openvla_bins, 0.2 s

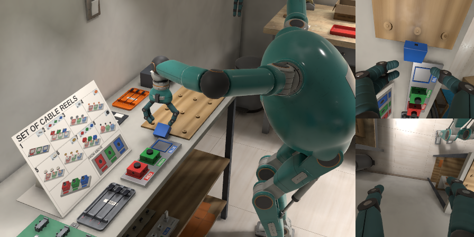R 307 -549 2379, 0 85 53, -25 51 -82, 126, tips 0 -75 146, 12 74 147, -12 74 147. L -66 13 1839, -2 88 47, 94 18 -30, 62, tips 0 40 139, 12 -39 140, -12 -39 140. Base. Camera 1058, 0 -85 -53

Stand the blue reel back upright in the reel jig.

128 128 128 128 128 128 255 128 128 128 128 128 128 128 128 128 131 127 141 126 140 136 125 128 128 128 128 128 128 128 128 128 128 128 128
